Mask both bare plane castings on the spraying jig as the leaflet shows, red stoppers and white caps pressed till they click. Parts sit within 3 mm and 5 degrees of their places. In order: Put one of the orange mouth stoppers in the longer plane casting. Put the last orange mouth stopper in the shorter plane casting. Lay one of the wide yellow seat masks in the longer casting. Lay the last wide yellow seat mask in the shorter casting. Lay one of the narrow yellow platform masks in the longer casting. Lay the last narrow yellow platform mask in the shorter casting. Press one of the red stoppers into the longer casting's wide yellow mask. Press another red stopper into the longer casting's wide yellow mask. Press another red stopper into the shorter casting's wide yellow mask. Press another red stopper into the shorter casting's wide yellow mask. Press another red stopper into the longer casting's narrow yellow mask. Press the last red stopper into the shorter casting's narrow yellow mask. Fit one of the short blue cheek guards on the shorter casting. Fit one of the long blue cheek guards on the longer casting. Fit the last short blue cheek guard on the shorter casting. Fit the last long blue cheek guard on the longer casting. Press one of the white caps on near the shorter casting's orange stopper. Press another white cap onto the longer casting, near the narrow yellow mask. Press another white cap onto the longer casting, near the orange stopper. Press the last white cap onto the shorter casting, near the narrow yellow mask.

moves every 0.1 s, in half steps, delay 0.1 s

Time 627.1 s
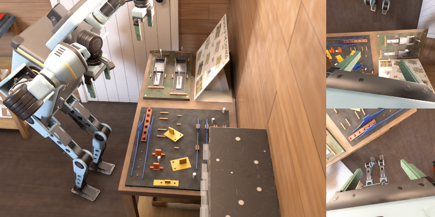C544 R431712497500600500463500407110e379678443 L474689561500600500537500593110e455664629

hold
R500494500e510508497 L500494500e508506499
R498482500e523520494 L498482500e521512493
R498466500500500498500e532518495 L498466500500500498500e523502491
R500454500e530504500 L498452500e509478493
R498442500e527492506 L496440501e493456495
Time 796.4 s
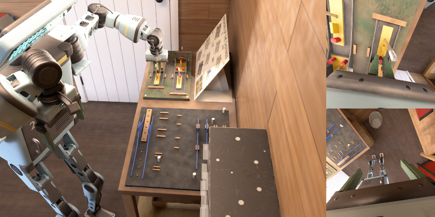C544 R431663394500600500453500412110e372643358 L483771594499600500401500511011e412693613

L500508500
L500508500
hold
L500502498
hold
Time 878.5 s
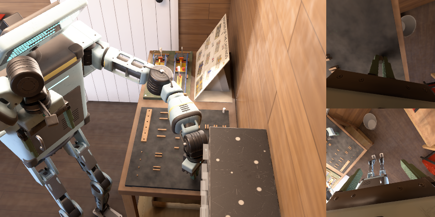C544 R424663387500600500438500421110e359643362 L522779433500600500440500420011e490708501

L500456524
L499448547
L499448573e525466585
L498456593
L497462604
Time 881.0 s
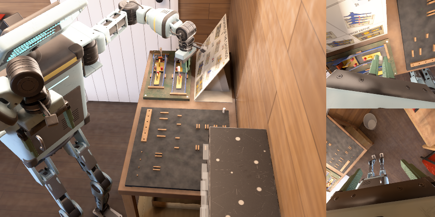C544 R423663387500600500438500421110e359643362 L519743564500600500441500419011e454684602

L496490610e460498518
L496492610e466502515
L499494613e470500513
L499498611e479498507
L497502612e486500504
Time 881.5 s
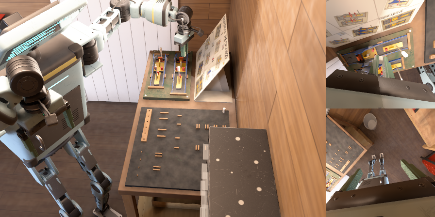C544 R423663387500600500438500421110e359643362 L519741594500600500441500419011e443683607

L496504610e492500503
L498506609e500502502
L498516609e510502497
L499524603e521508493
L499534589
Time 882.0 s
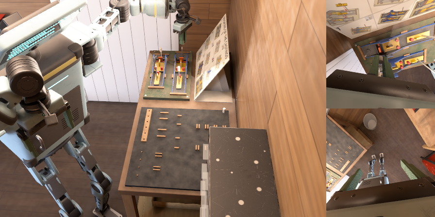C544 R423663387500600500438500421110e359643362 L518744624500600500441499419011e442684607

L500540571
L500548551
L500548530
L502538514
L501526504
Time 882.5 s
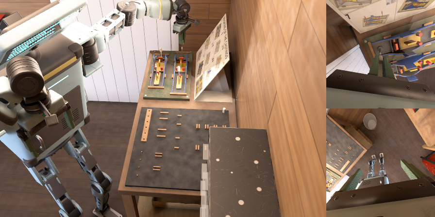C544 R424663387500600500438500421110e359643362 L518755639500600500441500419011e450687604

L500512500
hold
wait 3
L500502500
L498508500
L498510498
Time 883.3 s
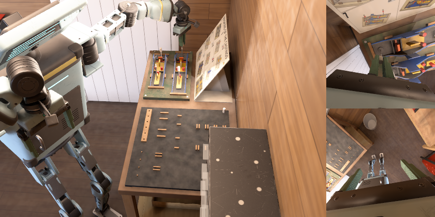C544 R424663387500600500438500421110e359643362 L518758639500600500441500419011e451688604

L500510498
L500510500
L500512500
L500512500
L500512500
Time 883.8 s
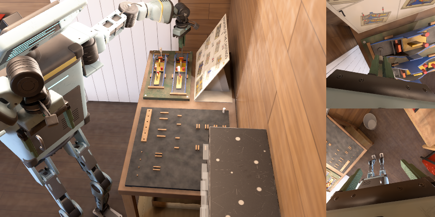C544 R424663387500600500438500421110e359643362 L517761639500600500441500419011e451688603

L500510500
L500510500
L500508500
hold
hold
